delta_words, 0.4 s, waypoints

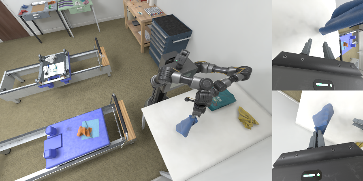R 410 819 298, 3 97 -23, 44 19 88, 4. L 593 1048 442, -42 76 -50, -90 -44 9, 38. Base. Camera 2081, -2 84 54, 100 2 0

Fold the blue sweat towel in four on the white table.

R left 2 down 2 near 4 cw 8 tipright 1 close 1 L left 21 up 8 near 5 tipnear 12 cw 9 tipright 3 B500500500
